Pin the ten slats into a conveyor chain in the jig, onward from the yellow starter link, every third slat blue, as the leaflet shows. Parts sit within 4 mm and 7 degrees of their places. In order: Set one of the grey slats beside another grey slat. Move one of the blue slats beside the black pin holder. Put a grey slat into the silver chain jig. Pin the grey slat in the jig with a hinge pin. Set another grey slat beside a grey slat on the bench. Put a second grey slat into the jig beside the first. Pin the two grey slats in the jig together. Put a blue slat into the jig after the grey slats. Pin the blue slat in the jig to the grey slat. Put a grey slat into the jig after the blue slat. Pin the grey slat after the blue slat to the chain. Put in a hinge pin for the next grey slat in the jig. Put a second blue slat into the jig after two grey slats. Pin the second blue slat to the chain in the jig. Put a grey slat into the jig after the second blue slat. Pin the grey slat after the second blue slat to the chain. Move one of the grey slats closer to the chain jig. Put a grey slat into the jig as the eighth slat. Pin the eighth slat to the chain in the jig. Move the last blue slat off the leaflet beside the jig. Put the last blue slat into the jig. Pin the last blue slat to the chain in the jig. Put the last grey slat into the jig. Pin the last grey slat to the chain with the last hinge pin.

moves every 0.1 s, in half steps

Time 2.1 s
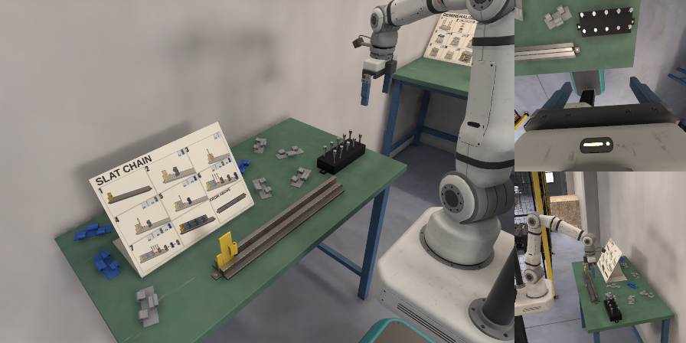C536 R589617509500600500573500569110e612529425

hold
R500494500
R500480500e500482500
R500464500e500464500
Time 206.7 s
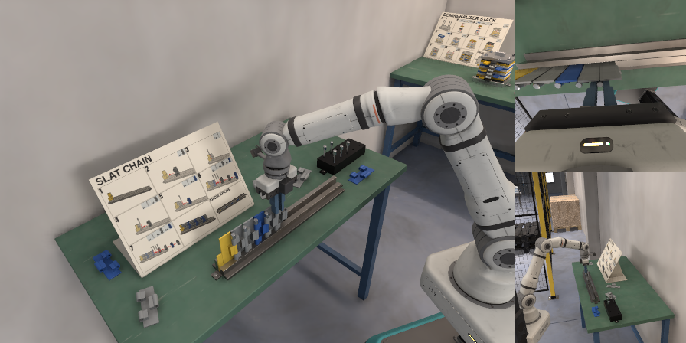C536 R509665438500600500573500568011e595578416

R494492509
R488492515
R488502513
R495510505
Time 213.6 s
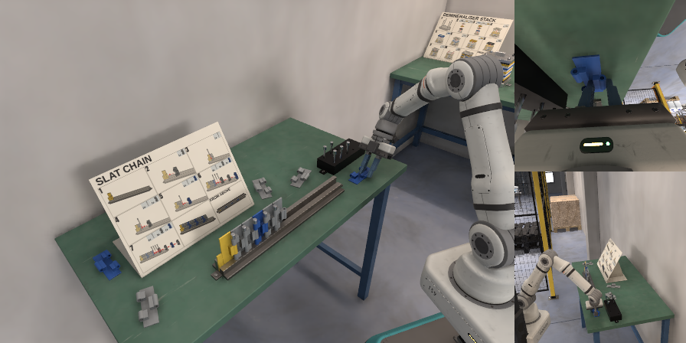C536 R589690507461584463569499427022e630583459

R500482500
R500462500502500501500
R500442500510496494500
R499432498519492484500
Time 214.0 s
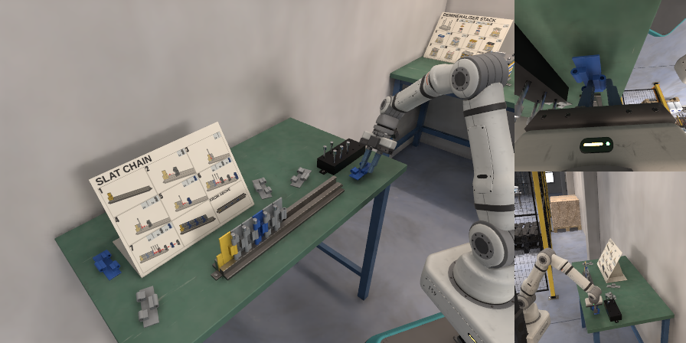C536 R589685507461585464569500428022e631580454

R492426490528484472500
R487426480539480465500
R475434470543476462500
R467446460543472462500
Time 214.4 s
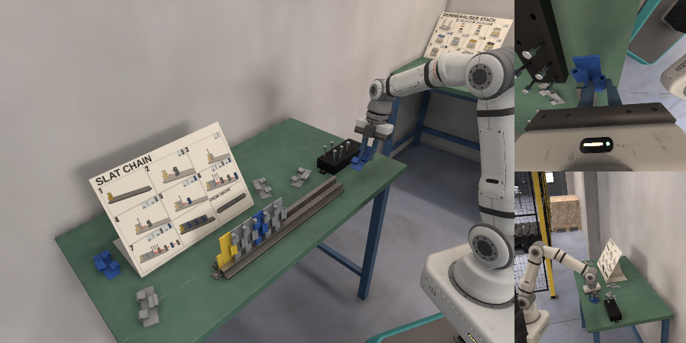C536 R587668503488598486579501438022e629571436

R461464454543470464500
R457474451542468466500
R453482450543466470500
R451486452546462477500
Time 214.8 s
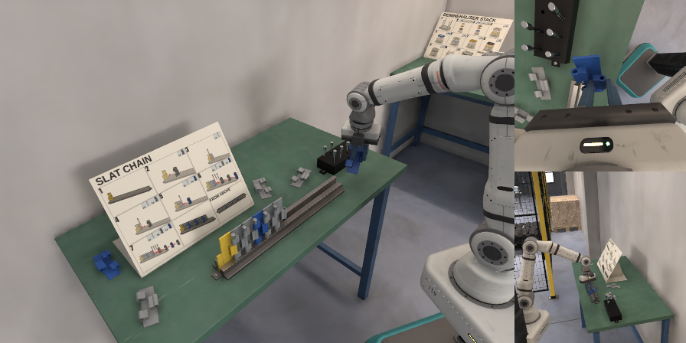C536 R579662494510599514589497455022e628567420

R449488451546460483500
R447490450545458487500
R443492449544456491500
R439492448542452497500
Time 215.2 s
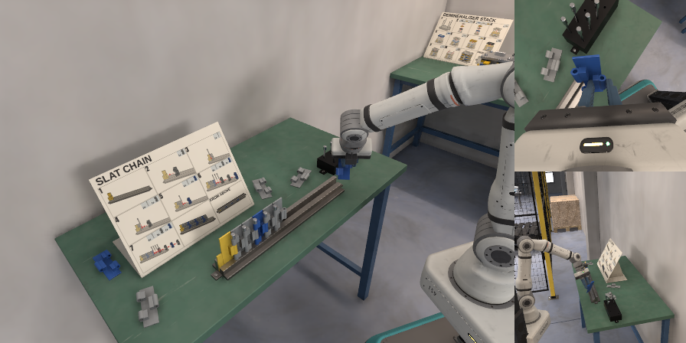C536 R567660482510584553599496487022e631565411

R437494443539450502500
R433496440536448506500
R428496435533446509500
R424496430528444512500
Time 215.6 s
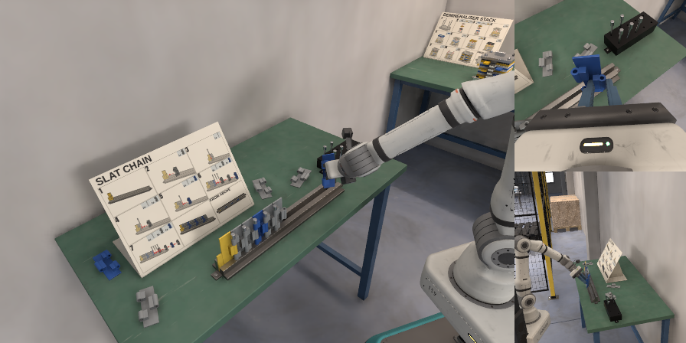C536 R553659470483566573597499524022e634565406

R420502420521442514500
R417510417515442512500
R422528435509450506500
R431544463504464501500
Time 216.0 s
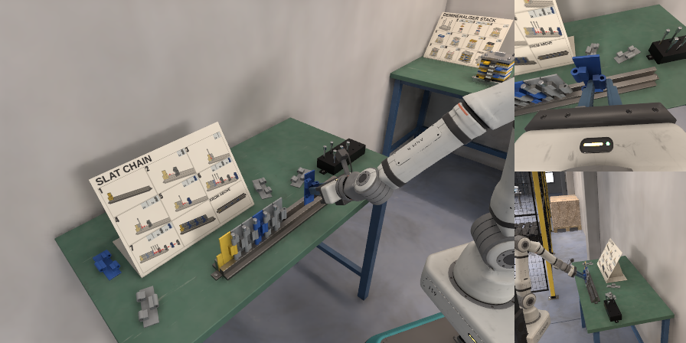C536 R536661453450555567580501560022e632565405

R450546493501478498500
R468534510
R484520514498496499500
R489512511
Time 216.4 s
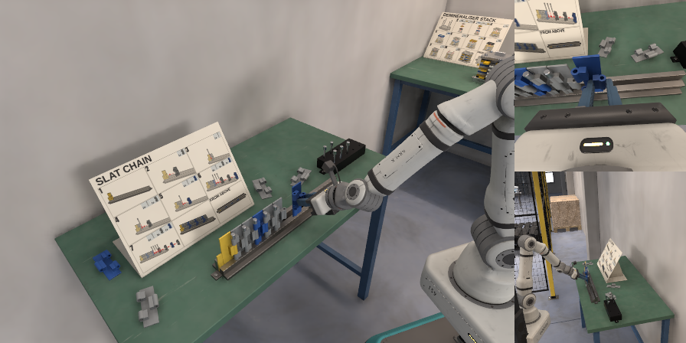C536 R528669453443555561573500568022e622567407

R494506507500500500500
hold
hold
hold
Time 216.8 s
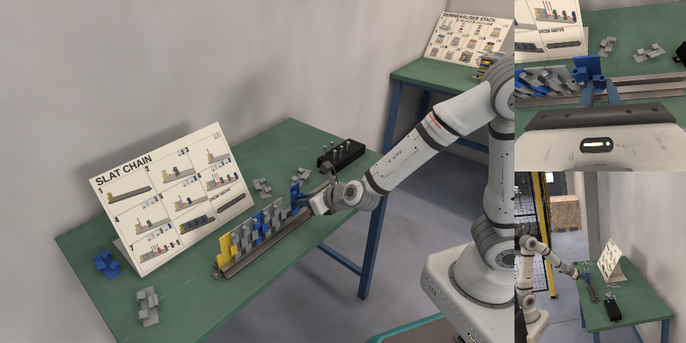C536 R527670454443555561573500568022e620567407

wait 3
R495502505502500501500
R487504511501498502500
R484506514501498502500
R486506513
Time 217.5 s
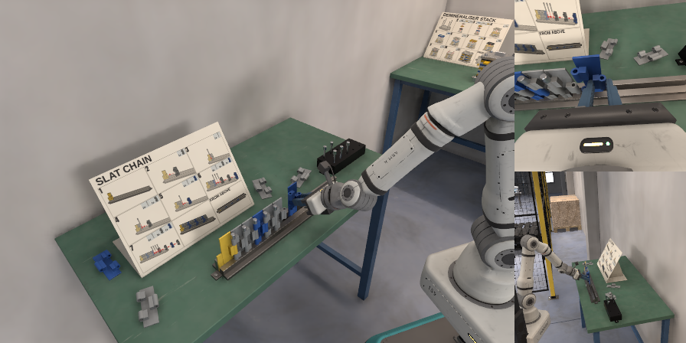C536 R525670455442555561573500568022e618568408

R490508506
R496512501
R498516499
R498522499
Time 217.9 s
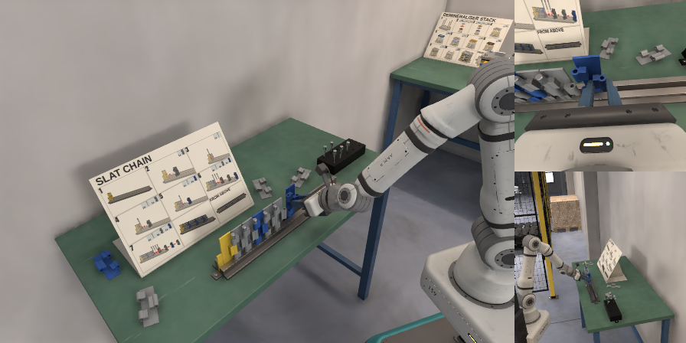C536 R524673456442554561573500568022e614569409

R498522499
R499518498
R497512497
R493504494
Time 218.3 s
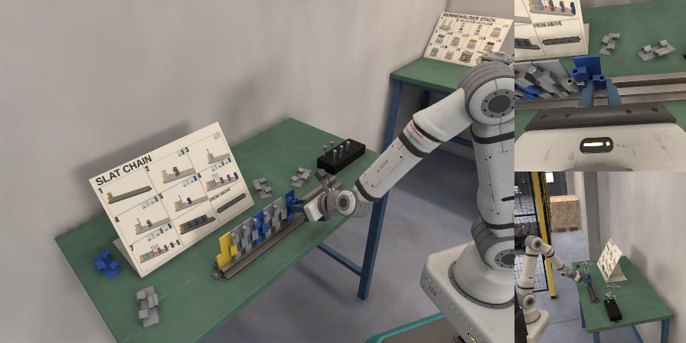C536 R523677456442554561573500568022e611570409

R490502491
R489502489
R491500489
R492500492
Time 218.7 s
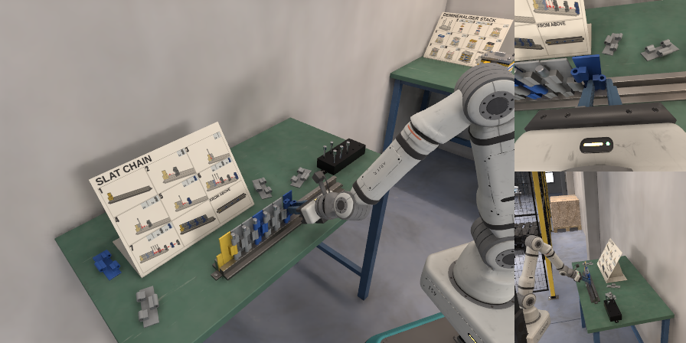C536 R521677454442554561573500568022e610571409

R495500495
R497500497
hold
hold
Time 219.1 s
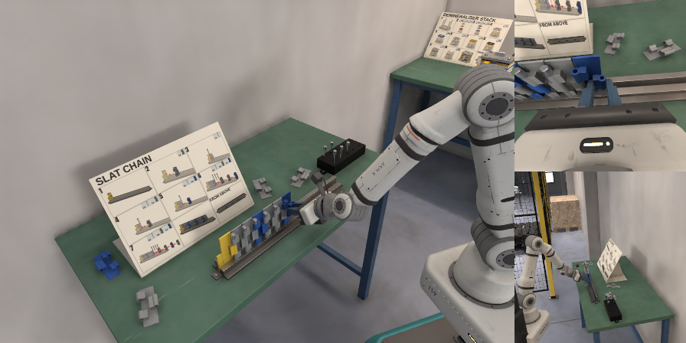C536 R520677453442554561573500568022e609571408

hold
R500502500500500500510
R500502500500500500508
hold
hold
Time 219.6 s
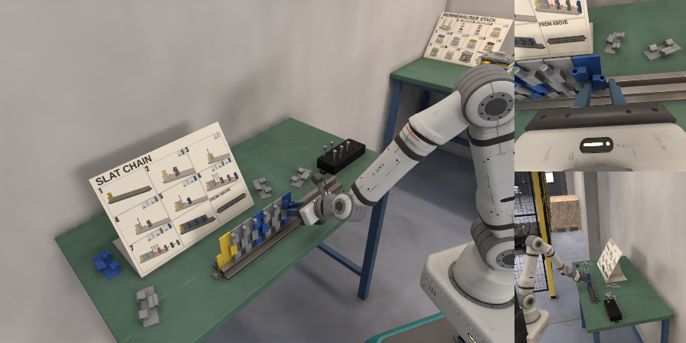C536 R520677453442554561573500568031e609571408

hold
hold
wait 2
R512488487
R526474474
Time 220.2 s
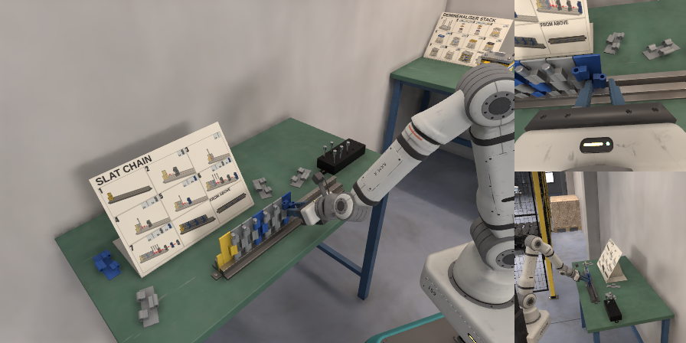C536 R522676451442554561573500568030e610570408

R538458467504498499500
R543442472509498496500
R542416505516506494500
R544396543519516491500
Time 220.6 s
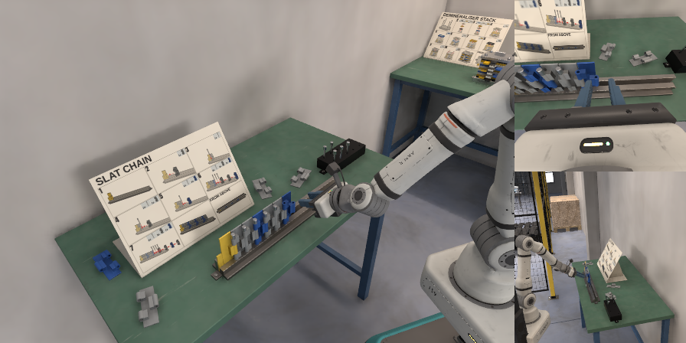C536 R531661449445550567574492567030e626566404

R550410582518526480500
R562434606513534468500
R570462618503538457500
R575478622493538450500
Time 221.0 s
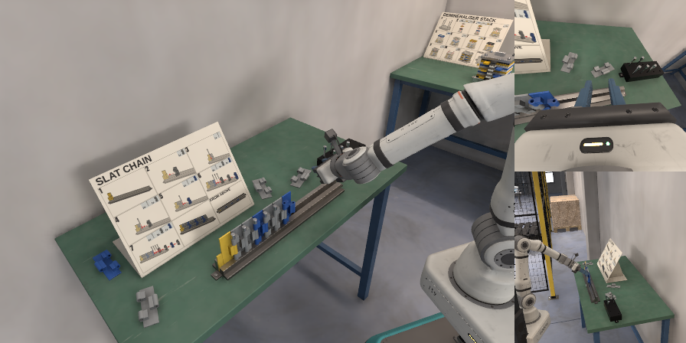C536 R544649471476556579583469547030e634565405

R575492620479536449500
R576500618467534452500
R574506615455528459500
R571508612446520469500
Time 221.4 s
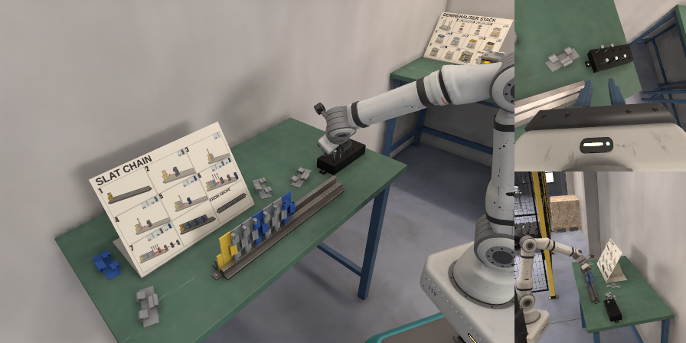C536 R559649495513577562579454541030e626566413

R567508611443512482500
R565508611441504495500
R561510610447496506500
R558514607452490516500
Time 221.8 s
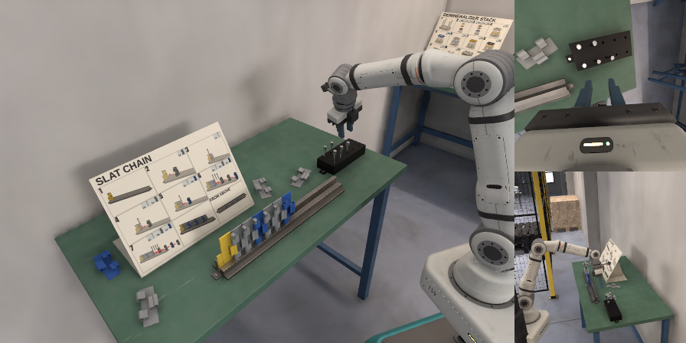C536 R572651519515595526578473556030e620571431

R549524594459488520500
R537536578466486520500
R521544545475486516500
R508544517483490510500
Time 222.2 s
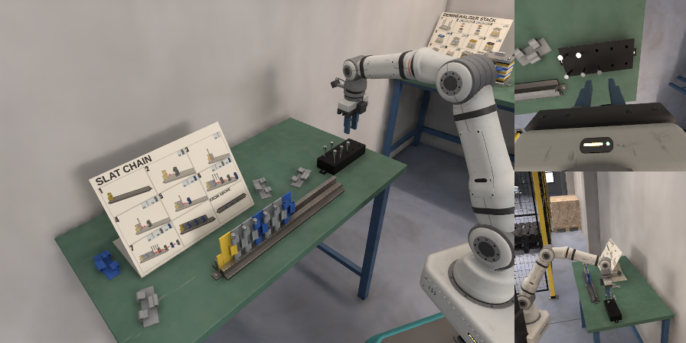C536 R579658532501600503574497567030e620579449

R502532501491494504500
R500520500
R500510500
R501504498
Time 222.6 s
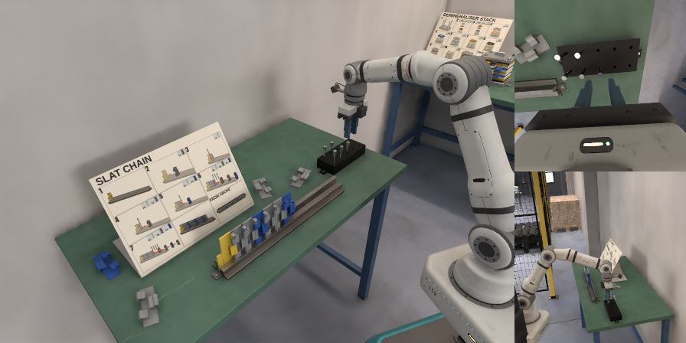C536 R579662532500600500573500568030e620581452

hold
R500500500
hold
hold
R500516500
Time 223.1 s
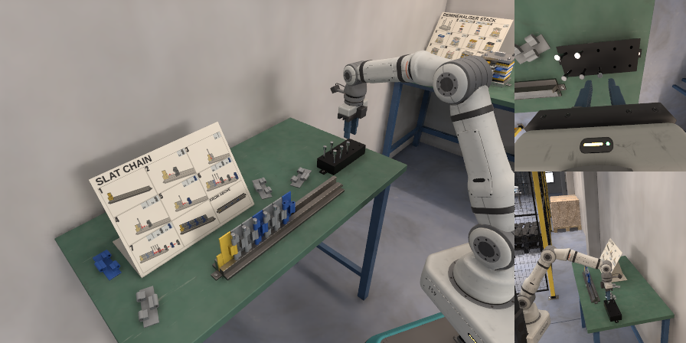C536 R579663532500600501573500568030e620581452

R499532502498500499500
R499540502
R500536500
R501526498
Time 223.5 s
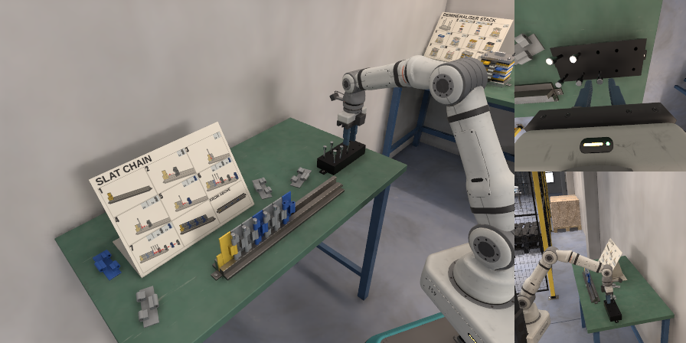C536 R579670532500600500573500568030e619582454

R500518500
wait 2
R500500500500500500470
hold
R500500500
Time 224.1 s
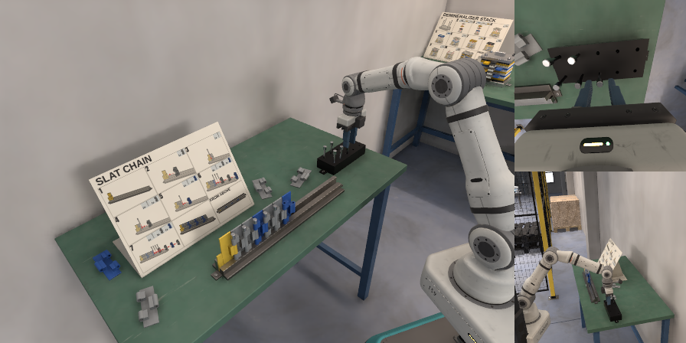C536 R579672532500600500573500568030e618583455

hold
hold
hold
hold
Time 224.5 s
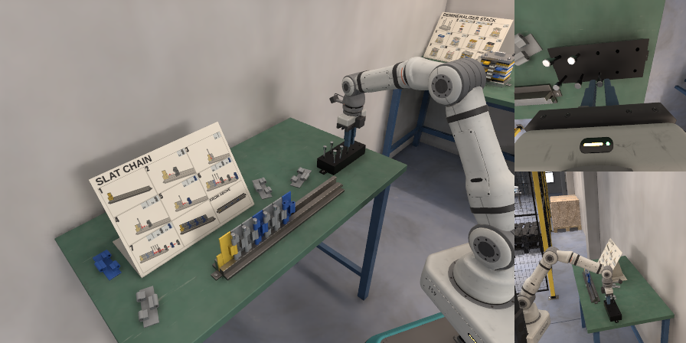C536 R579672532500600500573500568012e619583455

hold
hold
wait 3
R500480500
R500458500
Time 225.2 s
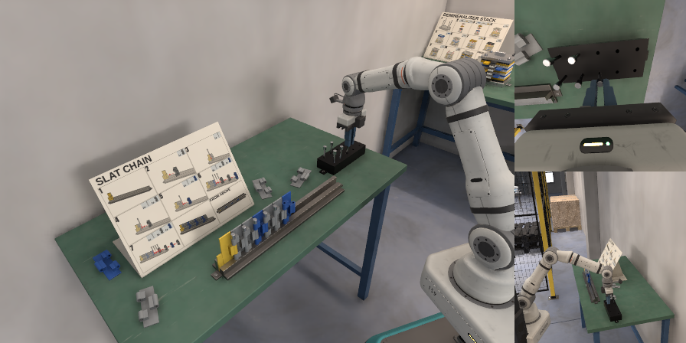C536 R579672532500600499573500568011e619582454

R500442500
R501438498
R506434485
R513434466
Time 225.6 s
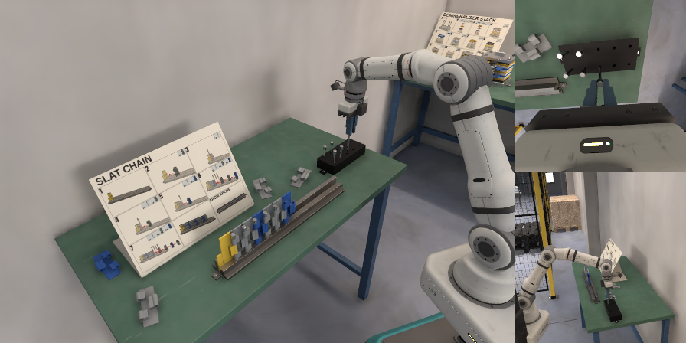C536 R579660532500600500573500568011e621580451

R529450431
R540470399
R535482377
R520484373
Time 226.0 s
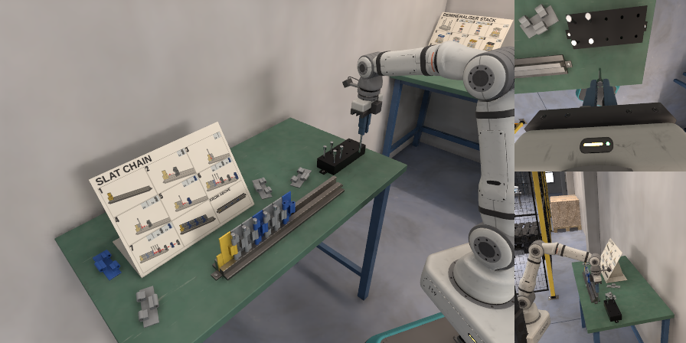C536 R586650512500600500573500568011e629570433

R495484372
R474482375
R454480378
R443480381
